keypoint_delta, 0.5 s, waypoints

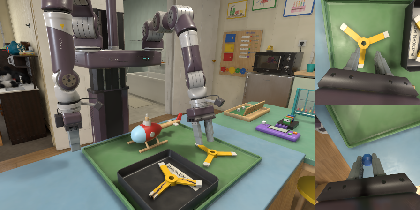R -276 312 559, 0 100 0, 53 0 -85, 27. L 179 319 620, 16 94 -30, -88 0 -47, 42. Base. Camera 380, 0 29 96, 100 -1 0

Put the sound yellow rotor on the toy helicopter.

R500500499514500478486501524 L511504512504497494503498495 B500500500
